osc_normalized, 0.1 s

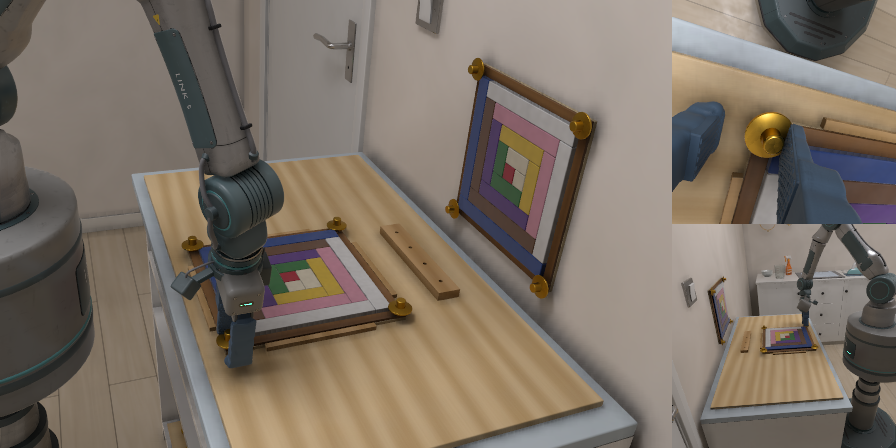R 348 -251 845, 0 26 -97, 1 97 26, 45. Base. Camera 172 -997 1446, 35 80 -49, 93 -37 6

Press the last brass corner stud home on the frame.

[-0.005, 0.004, 0.005, 0.000, 0.000, 0.000, 0.00, 0.000, 0.000, 0.000]
